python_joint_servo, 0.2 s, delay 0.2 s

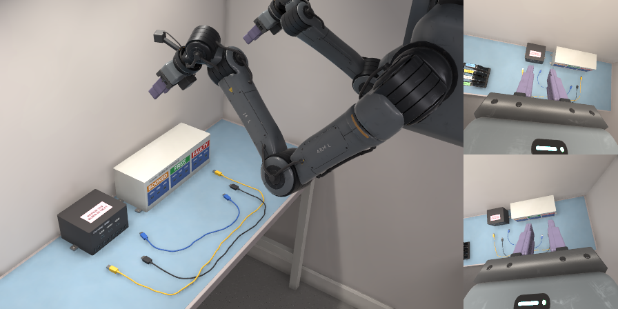R joints 38 8 -21 99 59 -97 142, 655 -222 633, 65 0 -76, 0 -100 0, 30. L joints 34 5 -14 102 38 -95 157, 655 229 632, 66 0 -75, 0 -100 0, 30. Torso joints 786. Base. Camera -161 1168 1274, 44 -70 -56, -83 -55 3
right.servo_j([0.661, 0.132, -0.374, 1.731, 1.037, -1.691, 2.485])
right.gripper.move(0.030)
left.servo_j([0.594, 0.091, -0.248, 1.780, 0.671, -1.660, 2.732])
left.gripper.move(0.030)
torso.move(0.786)
base.move(0.000, 0.000, 0.000)

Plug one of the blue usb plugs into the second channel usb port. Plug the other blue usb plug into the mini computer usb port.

right.servo_j([0.660, 0.132, -0.373, 1.731, 1.036, -1.691, 2.484])
base.move(0.051, 0.007, -0.001)
